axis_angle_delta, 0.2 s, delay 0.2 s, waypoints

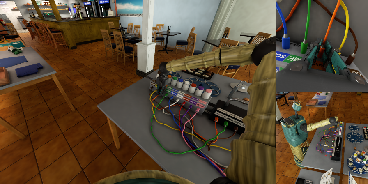R 760 -365 876, -1 0 -100, 82 58 -1, 16. Base. Camera 134 -20 1425, 76 -17 -62, -22 -97 0

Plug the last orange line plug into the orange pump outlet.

position: 0.0 0.0 0.0; rotation: -0.64 0.36 -0.68 0.1; gripper: 3.0
base: 0.0 0.0 0.0
